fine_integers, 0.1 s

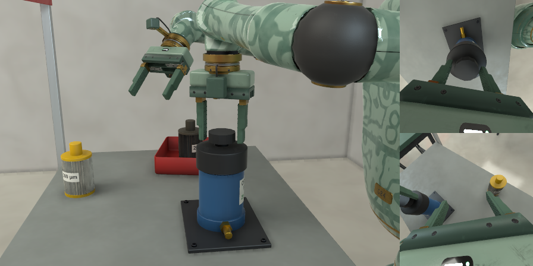R 610 -225 240, 46 57 -68, 78 -62 0, 88. L 477 -31 186, 0 1 -100, -90 44 0, 64. Base. Camera 598 661 386, -11 -96 -27, -99 12 -1
60990,-22495,23987,-23392,-11280,-10224,8839,47720,-3113,18581,-16638,26595,113,6362,0,0,0

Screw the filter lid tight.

60989,-22506,23974,-23391,-11278,-10222,8839,47729,-3118,18503,-22452,21871,184,6362,0,5,0
